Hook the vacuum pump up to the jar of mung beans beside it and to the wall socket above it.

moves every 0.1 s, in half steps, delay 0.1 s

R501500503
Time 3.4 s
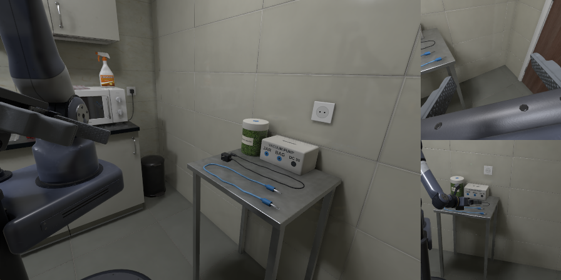C519 R468519304594533512523468408110e404441357

B501499495
B504497481
B509494464
B513492450
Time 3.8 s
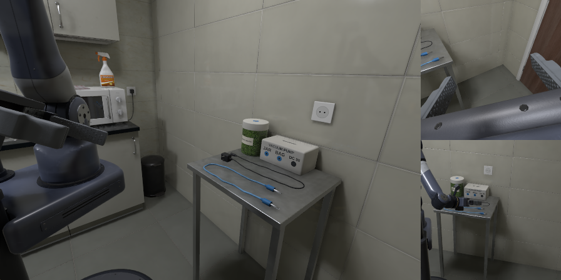C519 R466519302594532508519468407110e405441357

B515490440
B515489435
B514490438
B512492446
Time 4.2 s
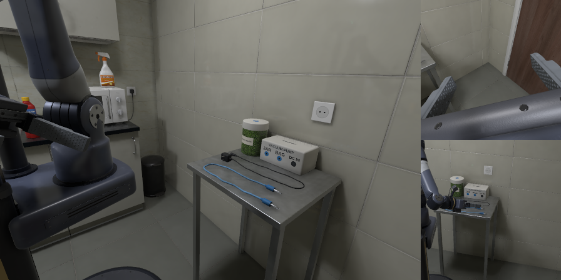C519 R460519293594533489500468405110e411441360

B509494460
B506496476
hold
hold
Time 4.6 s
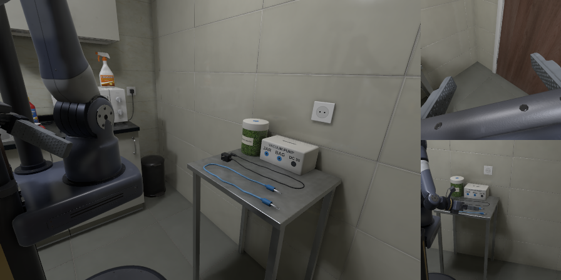C519 R457519290593533481492468406110e413441360

hold
hold
hold
R508504512502496504500
R518510526504492508500
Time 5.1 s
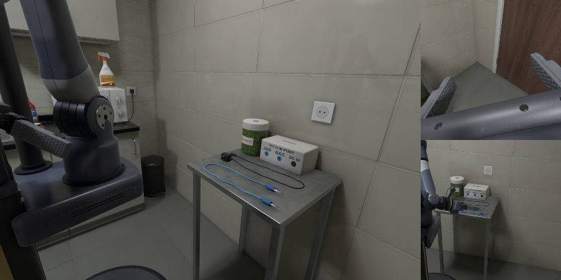C519 R457519290593533481492468406110e413441360

R533520546506484514500
R545530565508474522500
R555538583508464528500
R561544597507458534496
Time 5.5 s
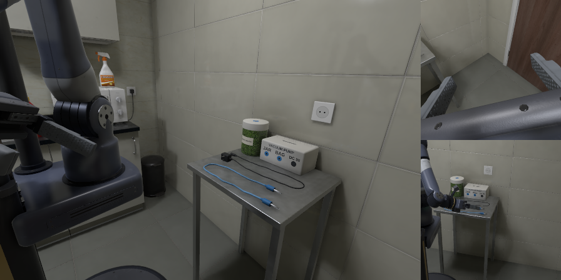C519 R465525301589545497511473404110e417440365

R564546601503452536500
R562544601501450536493
R557544595497448534500
R555542589492448532493
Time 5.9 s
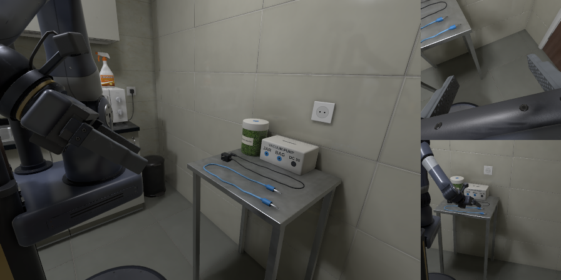C519 R479535323569567527550483415099e422440368

R553540585488448530500
R551538583486446528492
R551536579484446524500
R551538577480446522491
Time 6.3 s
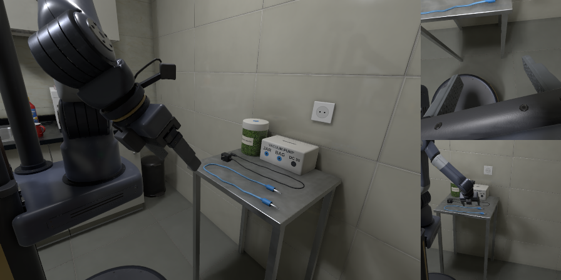C519 R490544342538582542582492443084e430441367

R553538577476448520500
R555538577474448518490
R557538579472448514500
R561538577472448510490
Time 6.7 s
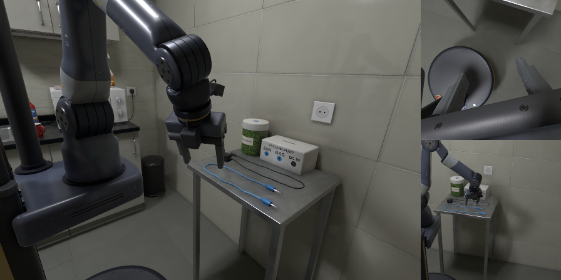C519 R502552359508593535598499481066e443444369

R565540581470448506500
R567540581468452502492
R569540583468454496500
R575540583468454492495
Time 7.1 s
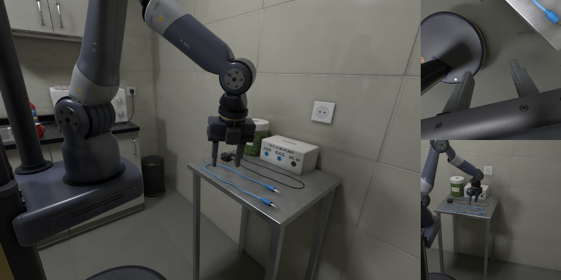C519 R517561376494599511598504519049e459449378

R575540583470458488500
R577540585470460486500
R577538583474464484500
R579540585476466480500
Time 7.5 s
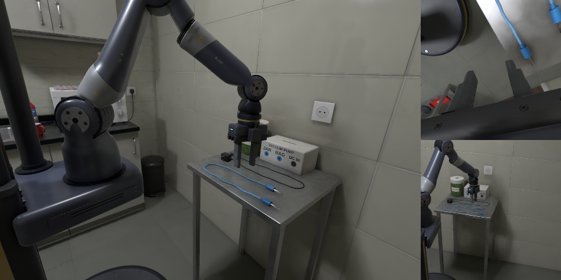C519 R532569392500599490589504545044e468455389

R573540579480470480500
R563542567484476480500
R551552547490482484500
R534558529494488490500
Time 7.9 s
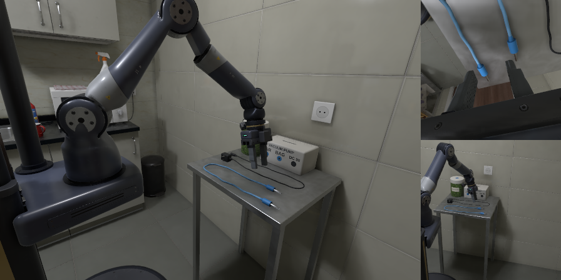C519 R548578410518595475578502563044e478466403

R520550510498494494500
R508536500
R500518494
R498504496
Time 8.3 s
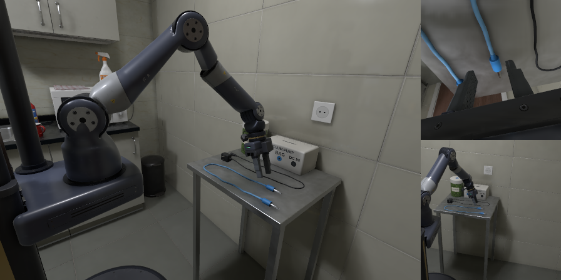C519 R553589414524594474574500567044e484474408

hold
hold
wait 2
R496498498
hold
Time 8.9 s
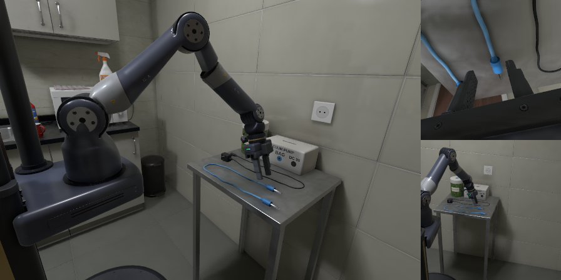C519 R553589414524594474574500567044e484474408

R498498498
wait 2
R506504496498500500494
R514512492498500500486
R520522488
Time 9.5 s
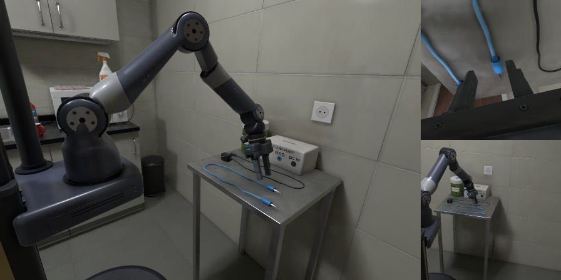C519 R553590413524593474574500567039e484475408

R524526488
R518530488
R512526490
R506522492
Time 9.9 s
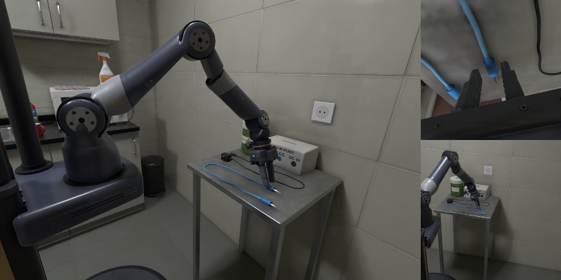C519 R558596410523593473574501567030e490481407

R504516494
hold
R498500498
R498500500500500500470
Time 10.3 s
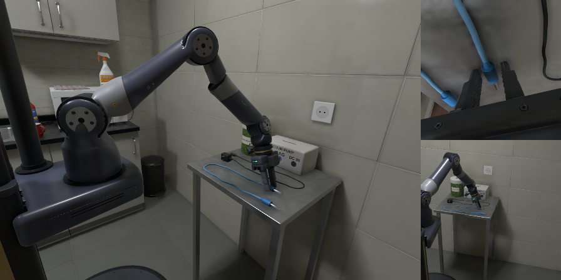C519 R559599410524593473574501567030e491483407

hold
hold
hold
R498498498
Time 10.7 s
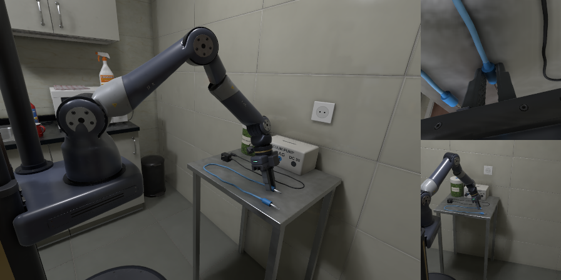C519 R559599410524593473574501567016e491483407

hold
hold
hold
R498484500
R496464502
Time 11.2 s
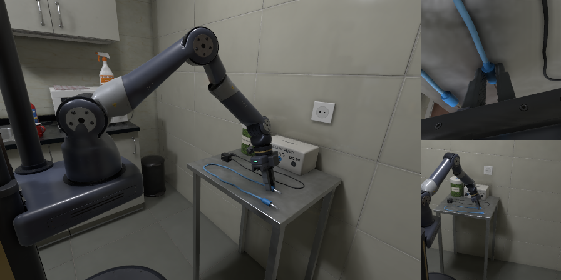C519 R559598410524593473574501567016e490482407

R494434508502496500500
R492414518502488502500
R493412536504468504500
R489426552506450506500
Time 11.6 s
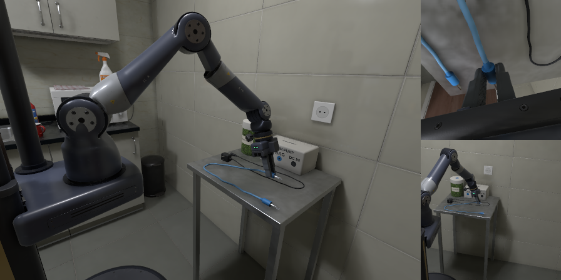C519 R558582414525594478565500576016e483472405

R489444562506440504500
R489462568506438504500
R487478570506438502500
R487488572504436502500
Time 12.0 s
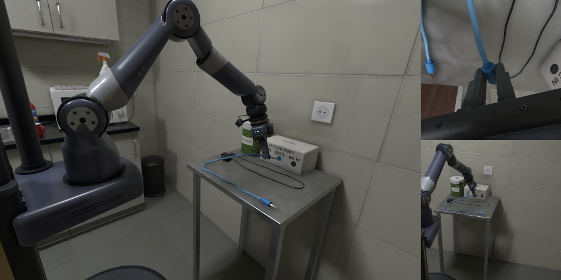C519 R555573429530595494525498597016e477466406

R485494576504436500500
R485502576502436498500
R485508576502436496500
R485516574502436496500
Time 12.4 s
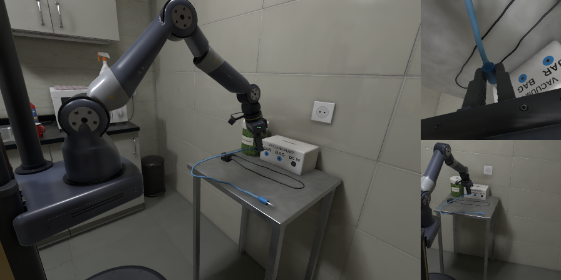C519 R553574446530595510477497597016e475466410

R487528572500438494500
R493540568500442494500
R505554556500458496500
R519560546500474496500
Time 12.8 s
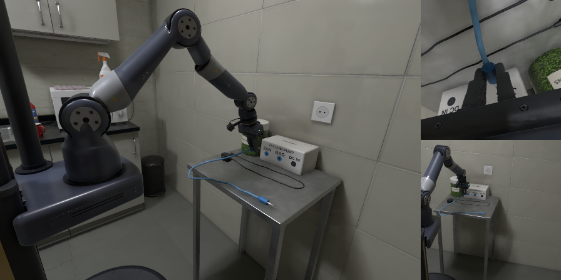C519 R552582460527594521440499580016e479473416

R522548530
R516532518
R508514506
hold
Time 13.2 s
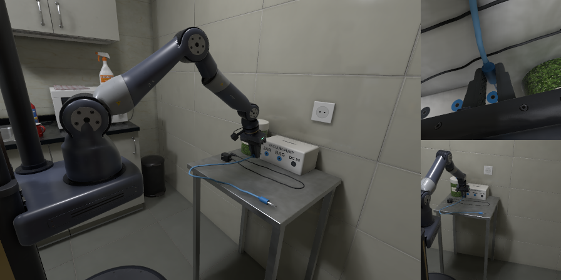C519 R556590465527594522437500577016e484481420

hold
hold
R508498496
R518496494
R522496496
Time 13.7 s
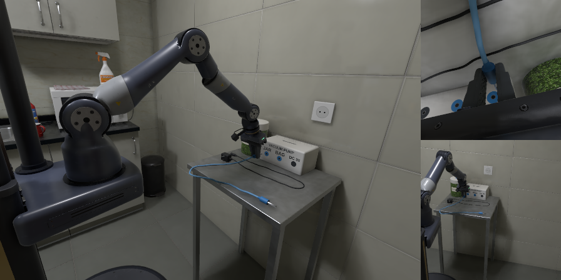C519 R557590465527594522437500578016e485482419

R520496500
R520496506
R520498512
R526498522
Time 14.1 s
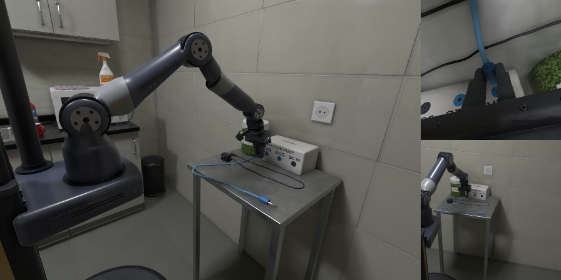C519 R562590466527594522437500578016e487486420

R534498527502502496500
R540498531504502494500
R543498533504504494500
R536498525504502492500
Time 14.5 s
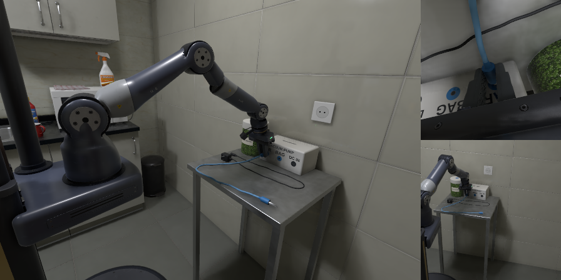C519 R566590470527594522438500578017e489492422

R528496522
hold
hold
R508496504504500496500
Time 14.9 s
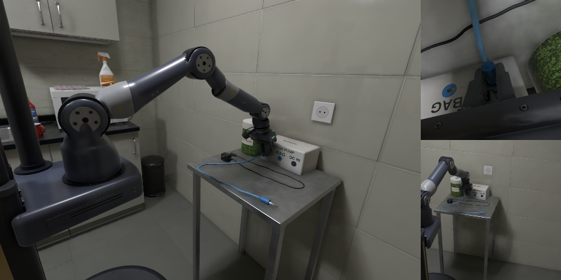C519 R568590471528594521439500579016e489493423

R498498496500500498500
R496498494500500500500
hold
hold
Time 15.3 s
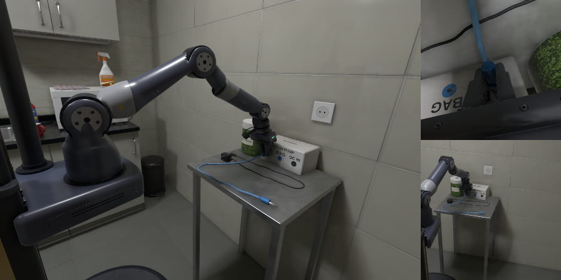C519 R568590471527594521439500579016e489492423

R498498496500500500516
hold
hold
hold
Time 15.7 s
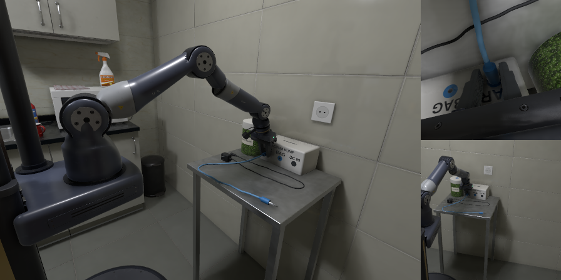C519 R568590471527594521439500579032e489492422

hold
hold
R492484494
R484468488
R472444474500502500500
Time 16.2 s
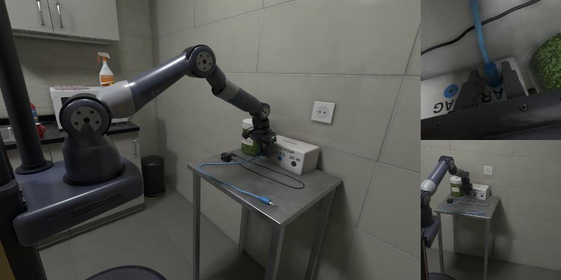C519 R568589470527594521439500579032e489491422

R463430461500508502500
R461436431498526504500
R465460405496544508500
R470484394494556508500
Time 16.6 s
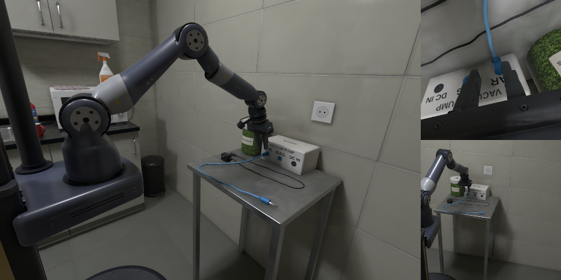C519 R561577461528594519446499584032e482476417

R476500392494562508505
R478506390496564506500
R480504390496564504507
R478504392496564502500
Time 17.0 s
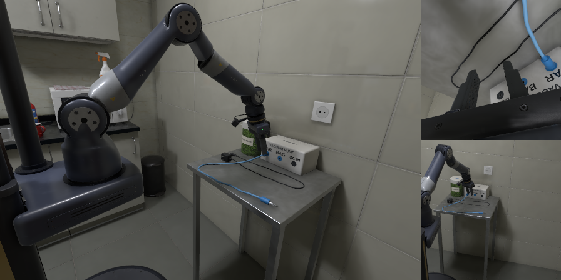C519 R555575438527596504487500599037e478468409

R478504392494564498503
R478502394494564496500
R478504394496564494500
R480506394496562492500
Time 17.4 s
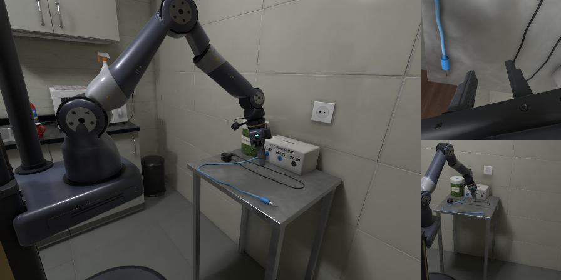C519 R550577412525596486541502591043e476463400

R480510398496560492500
R487530422498548492500
R493548444498532494500
R498550470498516496500
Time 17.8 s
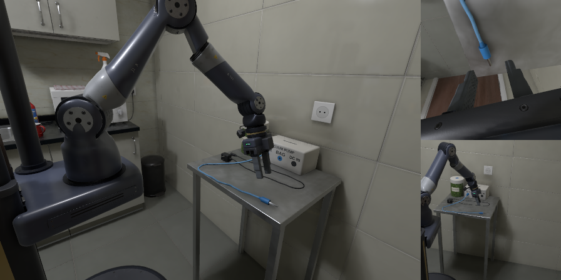C519 R547582393523594475573500569043e479465395

R500538488
R498520498
hold
hold
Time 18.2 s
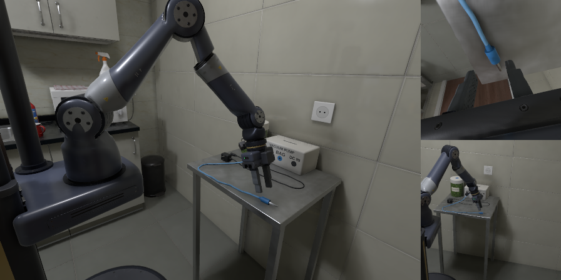C519 R547589390523594473576500565043e482468395

hold
R500506502500494500495
R502516502500490500487
R502524504500486500500
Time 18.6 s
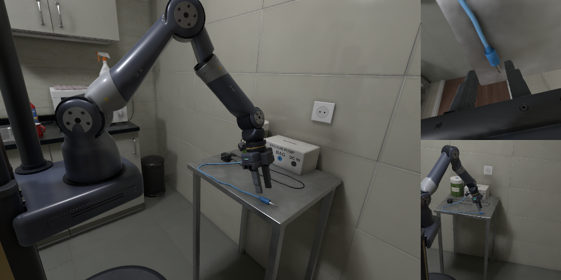C519 R547590391524594474573500568031e483469395

R504528504502484500500
R506532500502488500500
R508530494
R506524494500498500500
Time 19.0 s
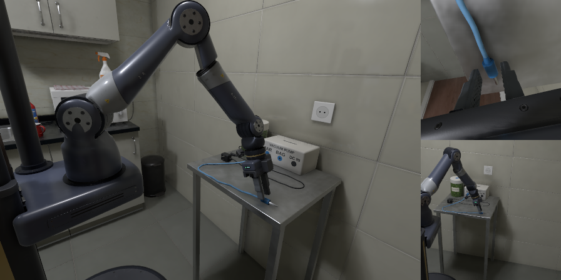C519 R549597391526594477567500574030e487473395

R502516496
R500508498
hold
R500498498
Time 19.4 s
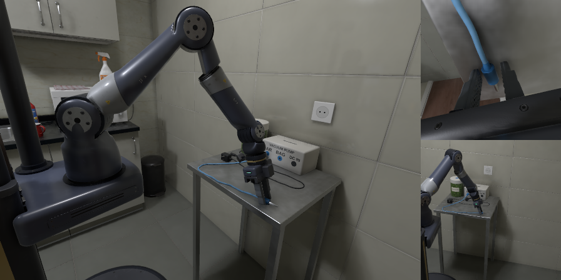C519 R549600390526594477567500574030e488475395

R500498498500500500470
hold
R498498500
hold
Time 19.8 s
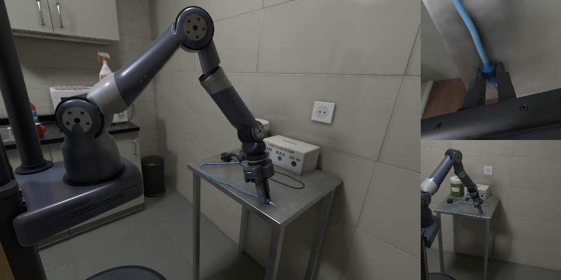C519 R550600390526594477567500574017e488475395

hold
hold
R498484502
R498466502
R494442508498494502500
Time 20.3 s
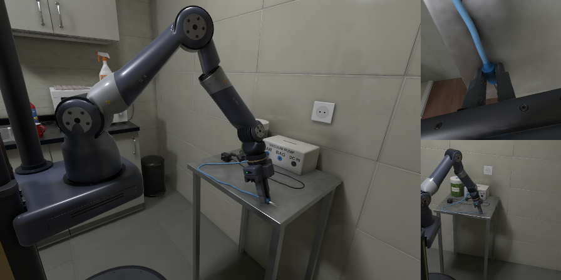C519 R549597390526594477567500574016e486472395

R492424516494484502500
R493428534488468504500
R493444546482452506500
R495458552478444508500
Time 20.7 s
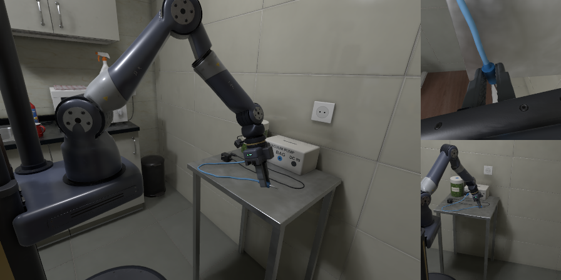C519 R548584394527593476557505582016e479465396

R495464552478444508500
R497470552478444508500
R497474552478444506500
R499474554476444506500
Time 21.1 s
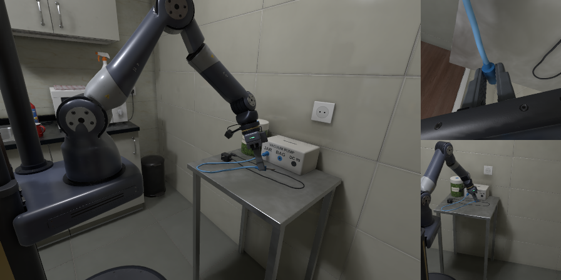C519 R547576406533591473517522596016e474462402

R499474554476444506500
R501474556476444506500
R501472556474444506500
R503472556472446504500
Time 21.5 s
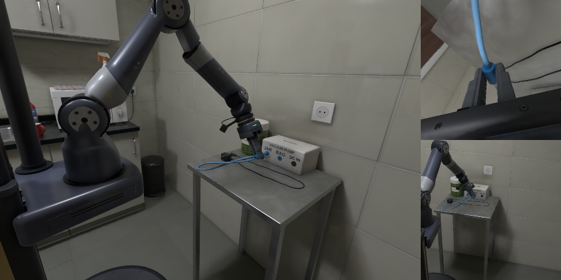C519 R547570420541587472470542586016e469461409

R505472556472446502500
R505472558470446502500
R505470558470448502500
R505470560468448502500
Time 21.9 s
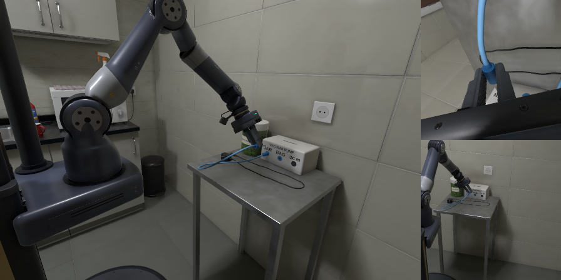C519 R548565431550582472443555560016e466460413

R505470560468448502500
R507470562466448503500
R507470562464450501500
R507470562464452499500
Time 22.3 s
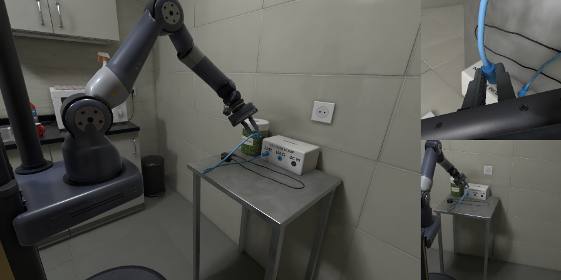C519 R550558446560575474425565513016e463462420

R507470562464452499500
R509468564462452499500
R511466566460454497500
R511466566458454495500
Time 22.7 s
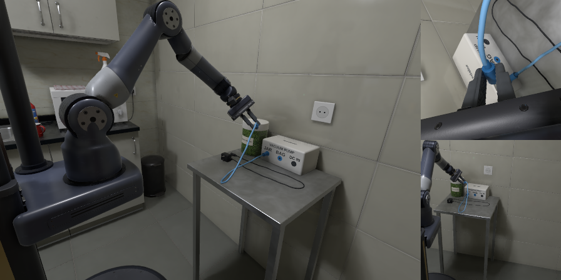C519 R552551460570567477429562467016e461464426

R511464568456456495500
R511464568456458495500
R513464570454460493500
R515462572454462491500
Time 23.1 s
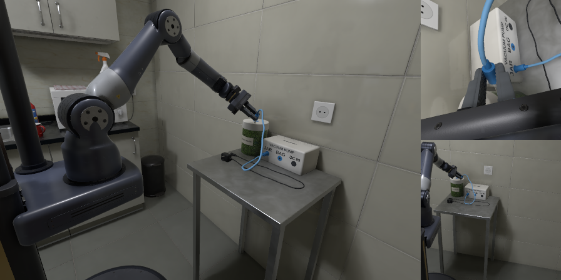C519 R554544476579557480448547428016e460469433

R517462574452462489500
R519464574452464487500
R521470574452468487500
R519490566456474487500
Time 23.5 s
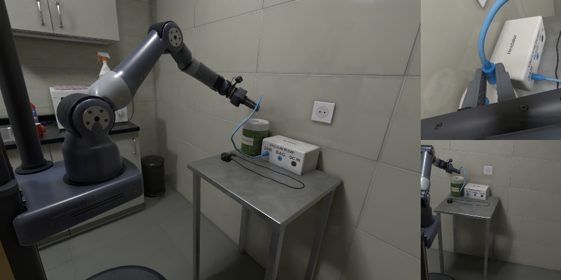C519 R558536492589544484474519405016e461477441

R513514550466480489500
R506526528482490492500
R502528508494496496500
R500518498
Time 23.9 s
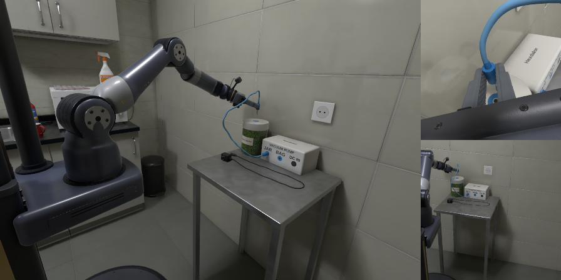C519 R561539502593534487486500401016e462485446

hold
hold
hold
hold
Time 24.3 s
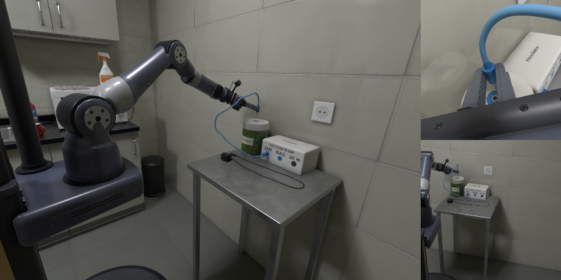C519 R561541502593534487486500401016e462485447

hold
R500498496
hold
hold
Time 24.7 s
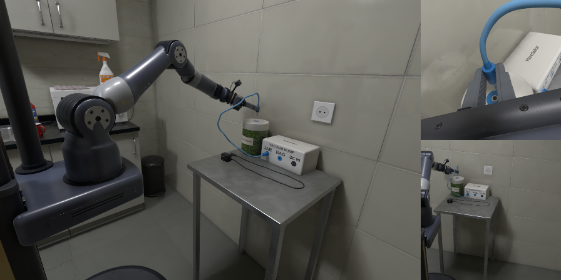C519 R561541501593534487486500401016e462485446

hold
R500498498
hold
hold
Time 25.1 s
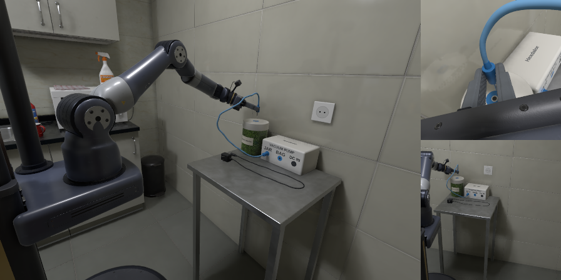C519 R561541501593534487486500401016e463485446

hold
hold
R498506504
R498512512
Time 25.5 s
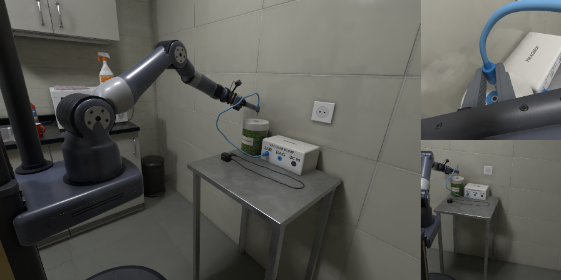C519 R561541501593534487486500401016e463486447

R498516514
R498516510
R500518504
R500520500
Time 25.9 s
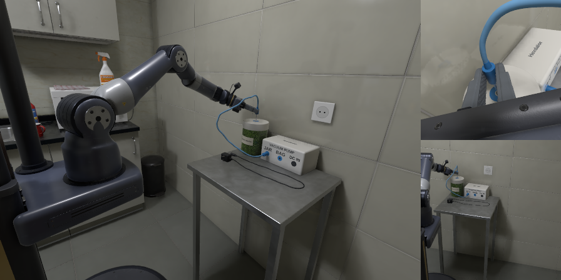C519 R561545504593534487486500401016e463490449

R500522496
R500532496498500502500
R502542498498500506500
R500530498500500506500
